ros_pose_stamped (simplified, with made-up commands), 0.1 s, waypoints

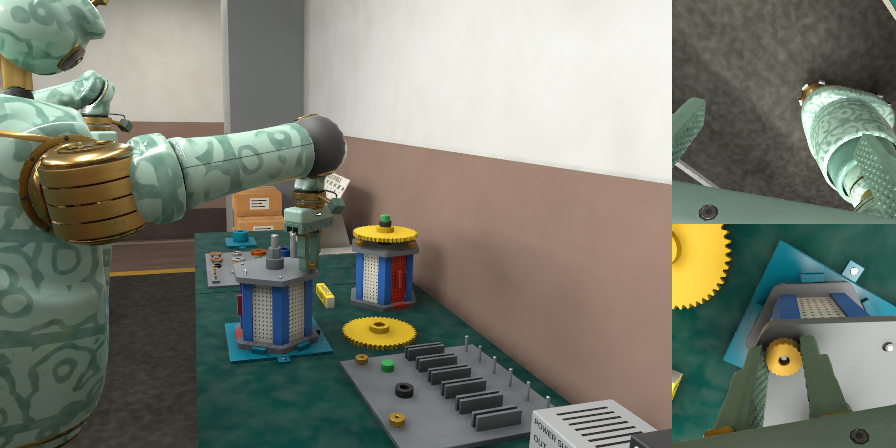R 592 -80 182, 0 0 -100, -99 -13 0, 25. L 382 399 323, 0 1 -100, 0 -100 -1, 110. Base. Camera -184 -834 487, 74 65 -20, 66 -75 1
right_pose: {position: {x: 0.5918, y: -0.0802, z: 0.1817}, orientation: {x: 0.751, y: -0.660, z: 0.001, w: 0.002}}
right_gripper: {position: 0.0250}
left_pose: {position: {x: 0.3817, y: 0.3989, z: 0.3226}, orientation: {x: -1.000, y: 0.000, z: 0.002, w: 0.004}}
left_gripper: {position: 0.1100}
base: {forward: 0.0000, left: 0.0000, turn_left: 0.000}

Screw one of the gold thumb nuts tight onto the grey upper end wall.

right_pose: {position: {x: 0.5932, y: -0.0804, z: 0.1826}, orientation: {x: 0.754, y: -0.657, z: 0.003, w: -0.001}}
right_gripper: {position: 0.0320}
left_pose: {position: {x: 0.3814, y: 0.3983, z: 0.3224}, orientation: {x: -1.000, y: 0.000, z: 0.000, w: 0.000}}
base: {forward: 0.0001, left: 0.0000, turn_left: -0.001}
